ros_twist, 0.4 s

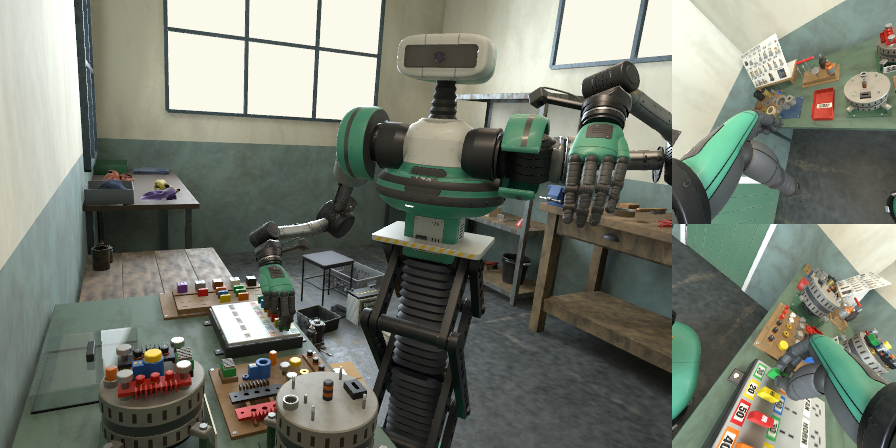R 302 -250 66, 6 8 -100, 58 81 10, 2, tips 16 40 124, 24 56 125, 6 57 125, -10 43 56, -22 41 51. L 379 330 439, 0 0 -100, -100 0 0, 96, tips 15 12 123, 21 -106 124, 4 -106 125, -13 -107 122, -28 -104 102. Base. Camera 1162 345 554, -86 -46 -22, -49 87 6

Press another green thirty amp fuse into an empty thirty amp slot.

right_twist: {linear: {x: -0.001, y: 0.001, z: -0.029}, angular: {x: 0.00, y: 0.00, z: 0.00}}
right_gripper: {position: 0.000}
right_thumb: {thumb_x: 0.000, thumb_y: 0.002, thumb_z: -0.003}
right_index: {index_x: 0.000, index_y: -0.003, index_z: 0.000}
right_middle: {middle_x: 0.000, middle_y: -0.003, middle_z: 0.000}
right_ring: {ring_x: 0.000, ring_y: 0.000, ring_z: 0.000}
right_little: {little_x: 0.000, little_y: 0.000, little_z: 0.000}
left_twist: {linear: {x: 0.000, y: 0.000, z: 0.000}, angular: {x: 0.00, y: 0.00, z: 0.00}}
left_gripper: {position: 0.096}
left_thumb: {thumb_x: 0.000, thumb_y: 0.000, thumb_z: 0.000}
left_index: {index_x: 0.000, index_y: 0.000, index_z: 0.000}
left_middle: {middle_x: 0.000, middle_y: 0.000, middle_z: 0.000}
left_ring: {ring_x: 0.000, ring_y: 0.000, ring_z: 0.000}
left_little: {little_x: 0.000, little_y: 0.000, little_z: 0.000}
cmd_vel: {linear: {x: 0.000, y: 0.000}, angular: {z: 0.000}}
